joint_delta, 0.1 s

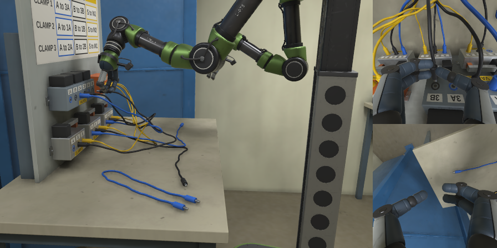R joints 6 -17 138 -36 -95 -102, 400 -311 222, 34 2 -94, -3 100 1, 26, tips 0 -22 130, 12 21 130, -12 21 131. L joints -5 28 83 -40 -104 -89, 662 241 217, 20 -3 -98, -8 100 -5, 5, tips 0 10 127, 12 -11 131, -12 -13 131. Torso joints 770. Base. Camera 23 1288 405, 29 -92 -25, -95 -30 1

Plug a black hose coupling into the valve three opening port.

R500500500500500500499t500500500i500500500m500500500 L500499501500500500495t500499500i500503498m500505497
